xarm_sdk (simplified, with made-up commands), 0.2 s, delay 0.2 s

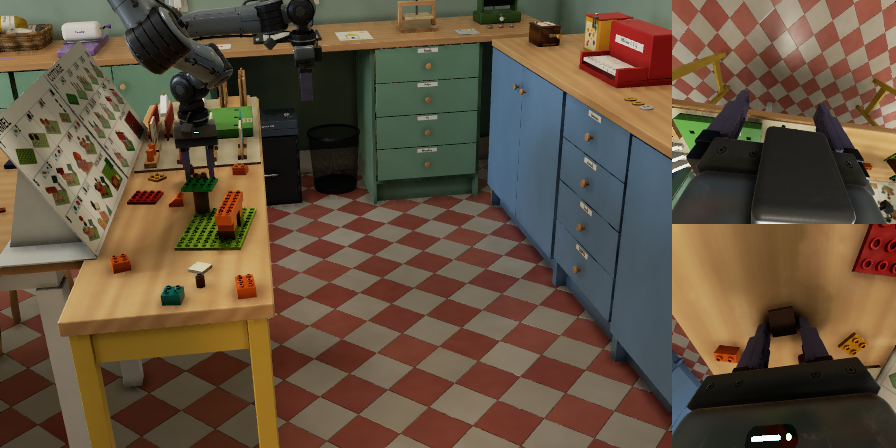R 225 -105 781, 0 0 -100, -99 -11 1, 43. L 495 171 894, 0 0 -100, 0 -100 0, 94. Base. Camera 416 -1845 1389, 6 91 -40, 100 -9 -4
right.set_servo_cartesian([225.0, -105.4, 780.7, 179.7, -0.2, -83.6])
right.set_gripper_position(388)
left.set_servo_cartesian([494.7, 170.6, 893.8, -180.0, 0.0, 0.0])
left.set_gripper_position(850)
base.move(0.0, 0.0, 0.0)

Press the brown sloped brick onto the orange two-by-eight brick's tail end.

right.set_servo_cartesian([224.8, -105.3, 775.2, 179.8, -0.1, -83.5])
right.set_gripper_position(199)
left.set_servo_cartesian([494.9, 170.8, 893.7, -180.0, 0.0, 0.0])
